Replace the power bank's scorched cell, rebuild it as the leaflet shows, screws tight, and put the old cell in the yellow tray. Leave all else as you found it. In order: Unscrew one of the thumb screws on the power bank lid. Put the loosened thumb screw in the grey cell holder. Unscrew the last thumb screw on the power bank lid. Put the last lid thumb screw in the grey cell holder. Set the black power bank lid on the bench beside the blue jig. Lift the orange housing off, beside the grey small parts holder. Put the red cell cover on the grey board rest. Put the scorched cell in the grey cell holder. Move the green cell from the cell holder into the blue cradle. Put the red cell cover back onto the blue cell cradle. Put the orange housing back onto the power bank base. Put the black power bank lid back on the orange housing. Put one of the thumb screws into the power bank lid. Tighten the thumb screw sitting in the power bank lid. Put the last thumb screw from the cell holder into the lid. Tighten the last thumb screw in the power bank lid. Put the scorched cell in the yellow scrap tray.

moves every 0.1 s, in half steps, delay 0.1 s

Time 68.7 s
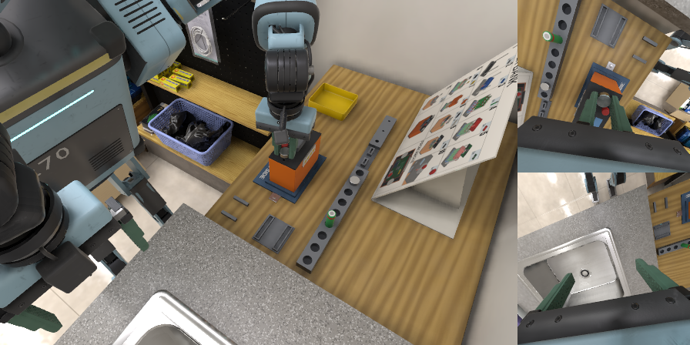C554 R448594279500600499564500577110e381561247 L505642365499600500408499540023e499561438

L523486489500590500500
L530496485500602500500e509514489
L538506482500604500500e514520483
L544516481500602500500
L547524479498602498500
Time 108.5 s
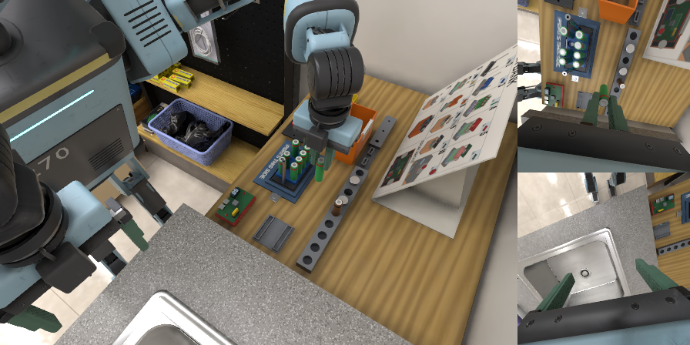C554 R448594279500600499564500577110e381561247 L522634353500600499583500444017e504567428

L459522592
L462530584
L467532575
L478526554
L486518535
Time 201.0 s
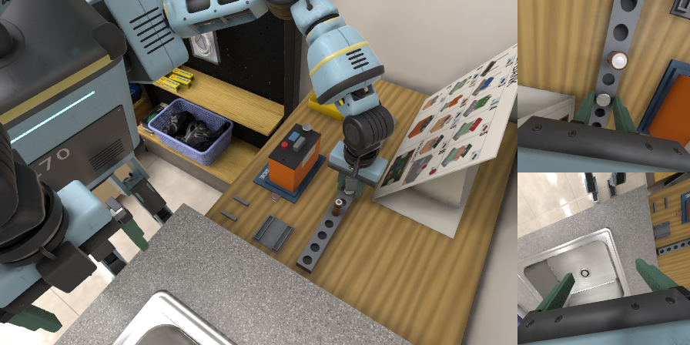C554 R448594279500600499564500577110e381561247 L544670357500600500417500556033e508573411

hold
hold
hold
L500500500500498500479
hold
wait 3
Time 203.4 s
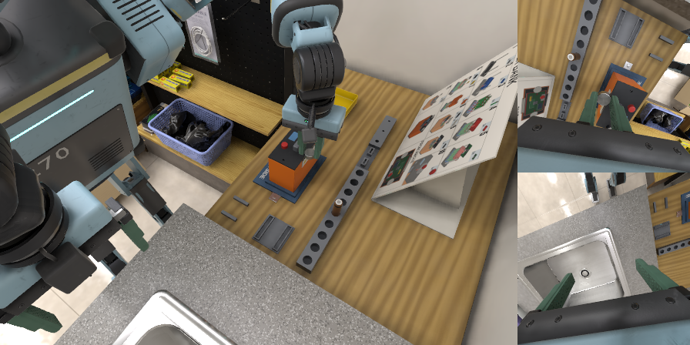C554 R448594279500600500564500577110e381561247 L516639363500600499409500540023e498555431

L440506513502490502500
L461510508500492502500
L481506504
hold
hold
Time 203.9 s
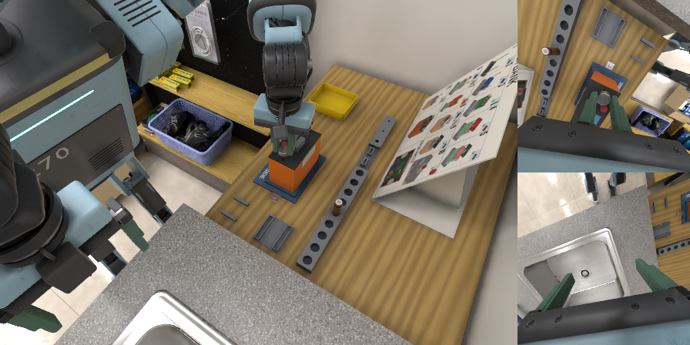C554 R448594279500600499564500577110e381561247 L504640366499600499406499534023e496552435

hold
L500506502
L502510504502500498500
L502512502
L500510500
L500508500
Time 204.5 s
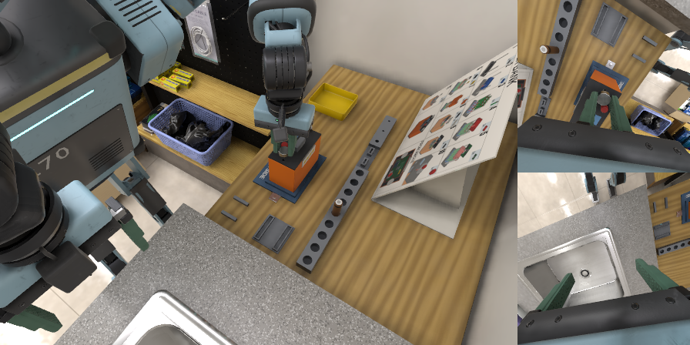C554 R448594279500600499564500577110e381561247 L505642366500600501406500534023e496552435

L500504500
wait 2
L500504500
L500506500
L500508500498500502500
L500510500
hold
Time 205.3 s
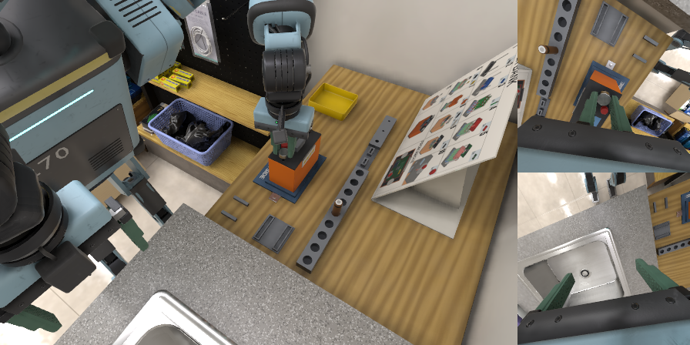C554 R448594279500600499564500577110e381561247 L505643366500600500406500534023e496553435

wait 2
L500506500
L500500500
L498498498
L498498496
hold
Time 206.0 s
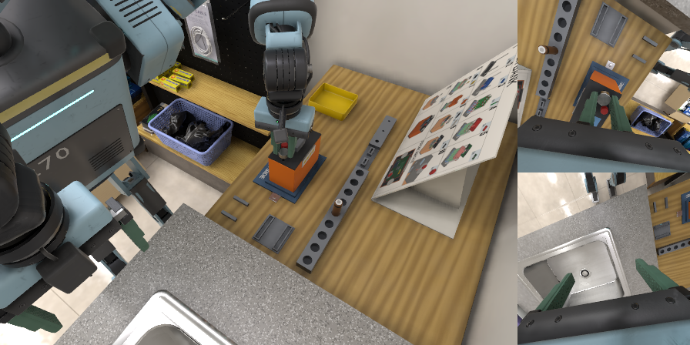C554 R448594279500600499564500577110e381561247 L505643366499600500406499534023e496553435

hold
hold
L500500498502502500500
hold
L500502500
L500504502
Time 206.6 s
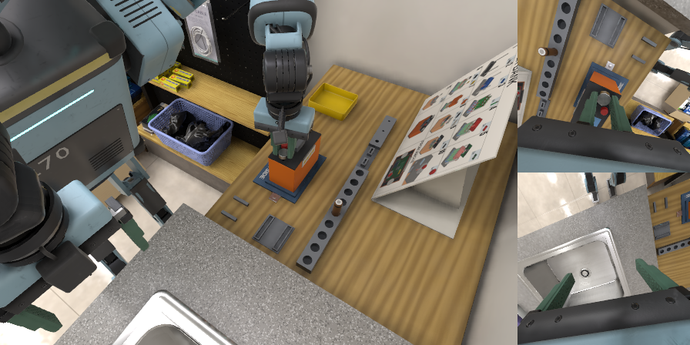C554 R448594279500600499564500577110e381561247 L504642366499600500406499535023e496552434

L500504500
L500504500
hold
hold
L500500500
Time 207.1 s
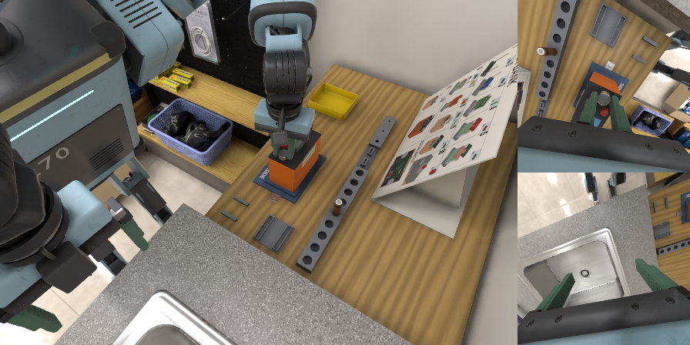C554 R448594279500600499564500577110e381561247 L504643366499600500406499535023e497553434

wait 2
L500502500
L502504500
L502504500
L500504500
L500506500
L500506500
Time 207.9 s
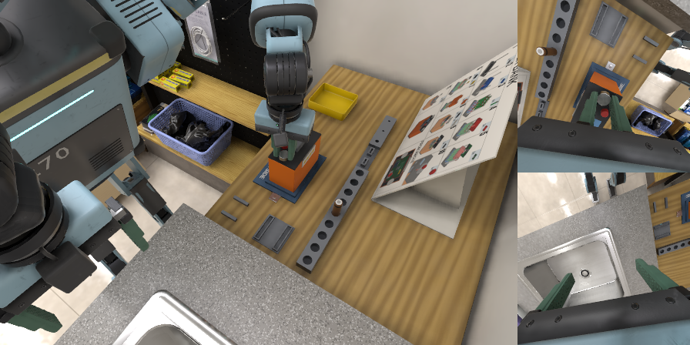C554 R448594279500600499564500577110e381561247 L505644366499600500406499535023e497553433

L500504500
L500502500500500498500
L500502500
hold
hold
L500502500500548500500
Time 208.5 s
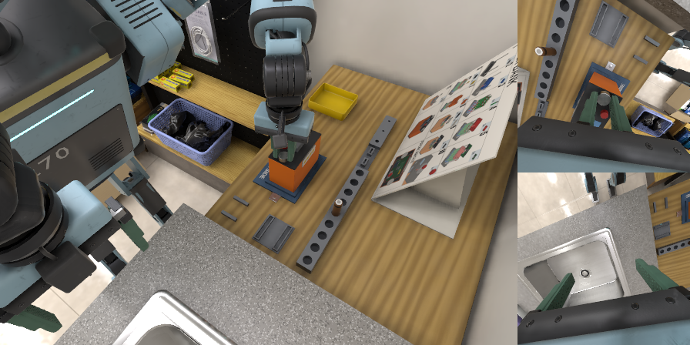C554 R448594279500600499564500577110e381561247 L504645366499600500406499535023e497553433

L500502500500596500500
L500502500500612500500
L500502500500612500500
L500502500500614500500
L500502500500614500500
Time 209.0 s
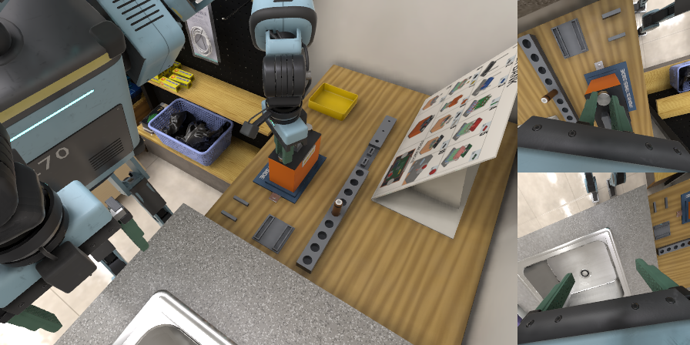C554 R448594279500600499564500577110e381561247 L504645366500600500477500597023e499558435

L500502502502614500500
L500502502502614500500
L500502502500614502500
L500502502502614502500e507522507
L500502502502614500500
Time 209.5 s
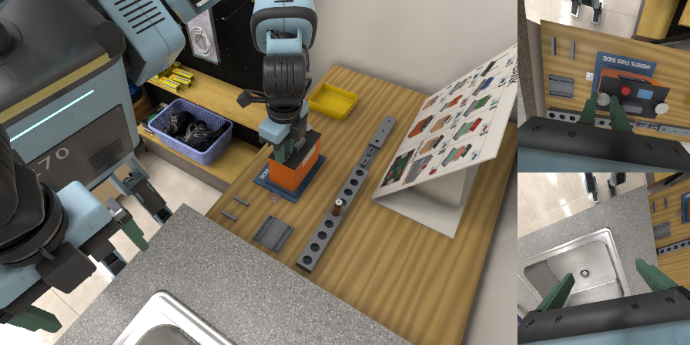C554 R448594279500600499564500577110e381561247 L505645366499600500575500566023e500562437

L500502502500614500500
L500502500500614500500
L502502500500614500500
L502502502500614500500
L502502502500614500500
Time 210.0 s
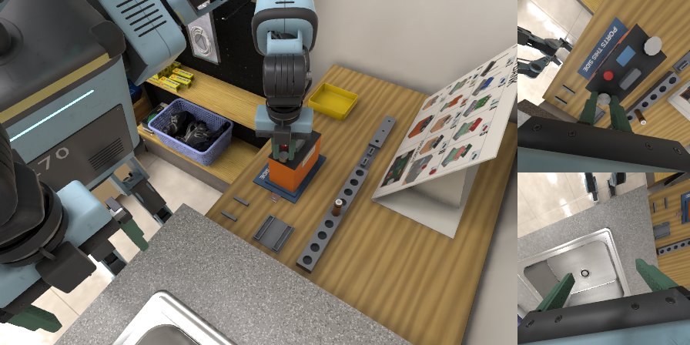C554 R448594279500600499564500577110e381561247 L505645366499600500597501476023e501564438

L502502500502614500500e504512500
L502502500500614500500
L500502500500612500500
L502502500500614500500
L502502500500614500500
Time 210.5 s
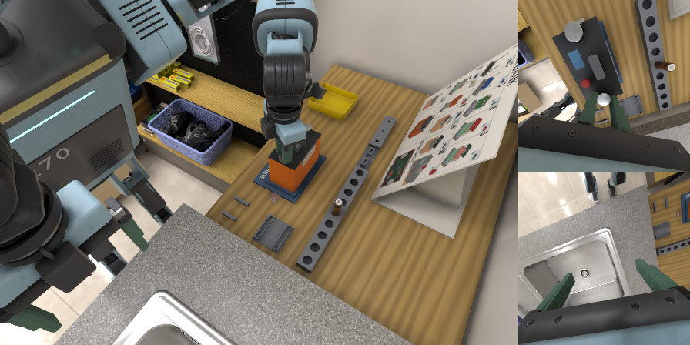C554 R448594279500600499564500577110e381561247 L505645366499600500515500401023e501567439

L500502500500614500500e504514502
L500502500500614500500
L500502500500614500500
L500502500500614500500
L500502500500608500500
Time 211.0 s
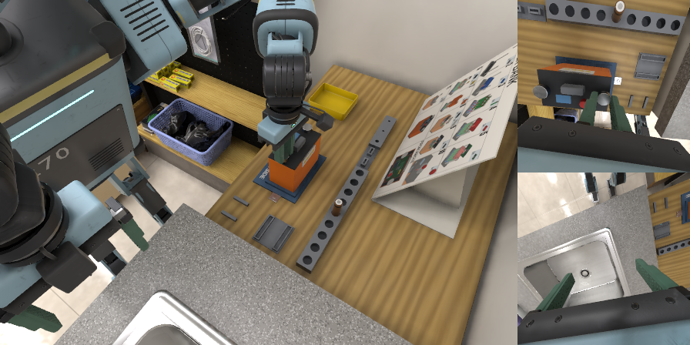C554 R448594279500600499564500577110e381561247 L505645366500600500427500431023e502569440

L500502500500580500500e502508502
L500504500500542500510
L500506500500476500500
L500510500500416500500
L500506500500388500500e500498498
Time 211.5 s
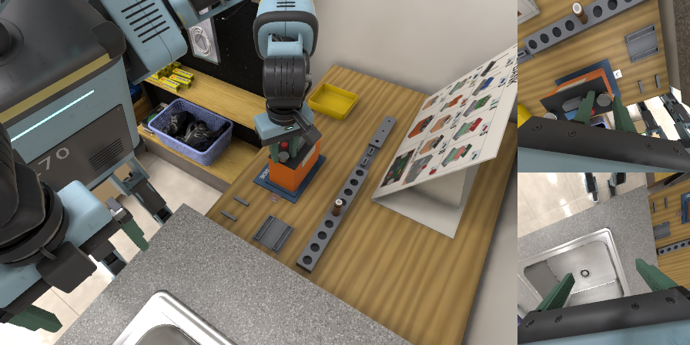C554 R448594279500600499564500577110e381561247 L505646366500600500411500455033e502570440

L500502500500384500500
L500498500500384500500
L500498500500384500500
L500500500500384500500e498494498
L500500500500384500500
